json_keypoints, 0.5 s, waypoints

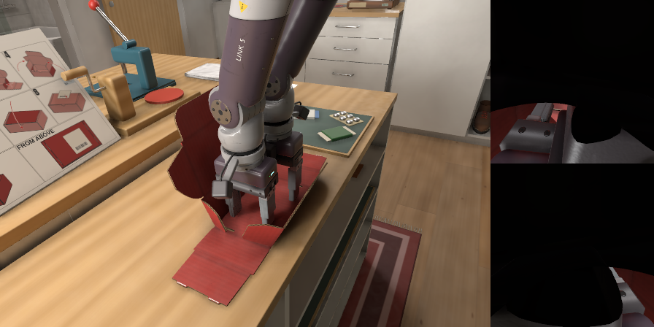R 452 -49 17, 0 1 -100, 100 2 0, 70. L 456 40 16, 1 -7 -100, -100 -1 -1, 59. Base. Camera 205 411 407, 48 -70 -53, -85 -52 -7
{"right": {"points": [451.6, -50.3, 137.4, 406.7, -49.8, 17.4, 496.5, -48.2, 17.5]}, "left": {"points": [454.8, 48.3, 135.5, 416.5, 39.3, 15.4, 495.4, 39.9, 16.2]}, "base": [0.0, 0.0, 0.000]}

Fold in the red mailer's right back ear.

{"right": {"points": [463.4, -188.0, 145.2, 406.1, -165.9, 27.4, 520.1, -163.9, 27.5]}, "left": {"points": [450.0, 48.4, 126.9, 410.8, 39.0, 6.9, 491.2, 39.7, 7.5]}, "base": [-0.2, 0.0, 0.000]}
